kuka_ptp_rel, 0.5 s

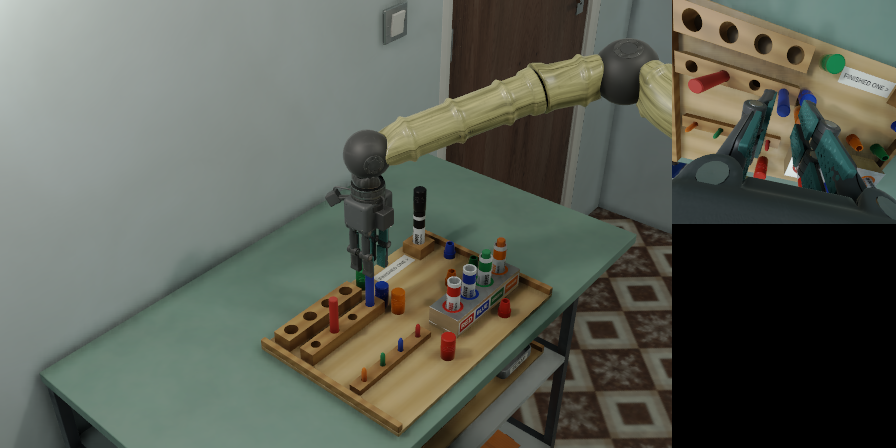R joints 103 25 69 83 104 77 -123, 847 -49 145, -1 0 -100, -5 -100 0, 29. Torso joints 653. Camera 42 979 1105, 54 -63 -56, -77 -64 -3

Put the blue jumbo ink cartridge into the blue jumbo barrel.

PTP_REL {A1 -1.08, A2 -0.21, A3 -0.54, A4 -0.06, A5 -0.78, A6 -1.18, A7 0.23}
